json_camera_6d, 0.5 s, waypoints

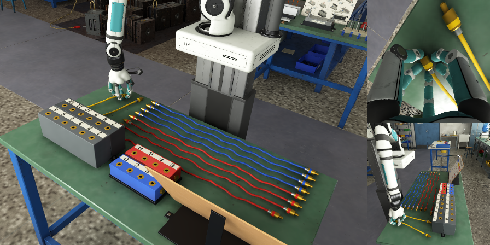R -295 -134 1529, 4 76 65, -73 47 -50, 33, tips 0 -28 147, 20 -6 147, 13 18 147, -13 18 147, -20 -6 147. Base. Camera 798, 6 -82 -57
{"arm": {"position": [-0.295, -0.134, 1.529], "rotation": [0.686, 0.451, -0.570, -0.726, 0.468, -0.503], "gripper": 0.033, "thumb": [0.000, -0.028, 0.147], "index": [0.020, -0.006, 0.147], "middle": [0.013, 0.018, 0.147], "ring": [-0.013, 0.018, 0.147], "little": [-0.020, -0.006, 0.147]}, "base": [0.000, 0.000, 0.000]}

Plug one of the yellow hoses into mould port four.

{"arm": {"position": [-0.296, -0.136, 1.525], "rotation": [0.688, 0.452, -0.568, -0.683, 0.669, -0.294], "gripper": 0.025, "thumb": [0.000, -0.026, 0.146], "index": [0.014, -0.004, 0.146], "middle": [0.009, 0.014, 0.146], "ring": [-0.010, 0.013, 0.146], "little": [-0.014, -0.004, 0.146]}, "base": [0.000, 0.000, 0.000]}
